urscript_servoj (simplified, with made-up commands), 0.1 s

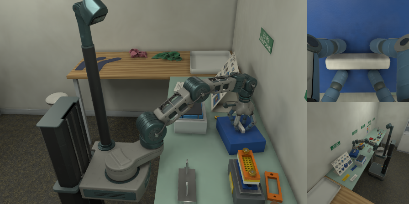R joints -41 11 51 52 0 76 -26, 633 364 945, 0 0 -100, 56 83 0, 58, tips 0 -38 157, 39 0 157, 0 38 158, -38 0 158. Torso joints 593. Base. Camera 344 -796 1789, -13 85 -52, 99 12 -5
servoj([-0.7084, 0.1893, 0.8968, 0.9126, -0.0046, 1.3302, -0.4557])
rq_move(164)
set_thumb([0.000, -0.038, 0.157])
set_index([0.039, 0.000, 0.157])
set_middle([0.000, 0.038, 0.158])
set_ring([-0.038, 0.000, 0.158])
set_torso([0.593])
set_base([0.000, 0.000, 0.0000])

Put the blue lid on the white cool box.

servoj([-0.7081, 0.1886, 0.8983, 0.9104, -0.0045, 1.3309, -0.4554])
rq_move(177)
set_thumb([0.000, -0.032, 0.157])
set_index([0.033, 0.000, 0.157])
set_middle([0.000, 0.031, 0.158])
set_ring([-0.032, 0.000, 0.158])
set_base([0.000, 0.000, -0.0002])
